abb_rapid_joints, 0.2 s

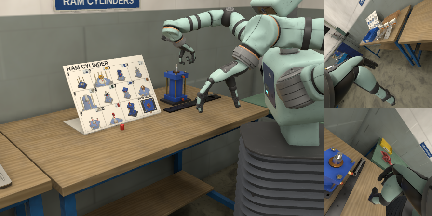R joints 129 83 -122 94 -129 151 -67, 420 -422 225, 0 0 -100, -87 -50 0, 12, tips 14 22 91, 15 57 91, 6 37 62. L joints 74 147 -50 131 129 -69 57, 329 437 308, 0 0 -100, -94 -35 0, 81, tips 13 10 103, 18 -89 104, 3 -90 105. Torso joints 203. Base. Camera 400 1236 576, 8 -94 -33, -100 -9 1
T_ROB_R: MoveAbsJ [129.5,83.2,-122.1,94.5,-128.8,150.7,-67.4], vmax, fine, tool0;
T_ROB_R: g_MoveTo 12.1;
T_ROB_R: Set_thumb [14.3,22.0,90.7];
T_ROB_R: Set_index [14.6,56.6,91.4];
T_ROB_R: Set_middle [5.5,36.7,62.4];
T_ROB_L: MoveAbsJ [73.5,146.9,-49.8,131.5,128.8,-69.3,57.2], vmax, fine, tool0;
T_ROB_L: g_MoveTo 80.6;
T_ROB_L: Set_thumb [12.7,10.3,103.3];
T_ROB_L: Set_index [17.8,-89.0,104.3];
T_ROB_L: Set_middle [3.4,-89.5,105.2];
Set_torso [202.7];
Set_base [0.0,0.0,0.0];

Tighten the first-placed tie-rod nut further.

T_ROB_R: MoveAbsJ [130.0,83.6,-122.4,95.4,-129.2,150.3,-68.2], vmax, fine, tool0;
T_ROB_R: g_MoveTo 12.2;
T_ROB_R: Set_thumb [14.4,21.8,90.7];
T_ROB_R: Set_index [14.2,56.5,92.1];
T_ROB_R: Set_middle [5.5,36.8,61.8];
T_ROB_L: MoveAbsJ [73.8,147.3,-50.0,131.6,129.0,-69.2,57.0], vmax, fine, tool0;
Set_base [0.1,-0.1,0.0];
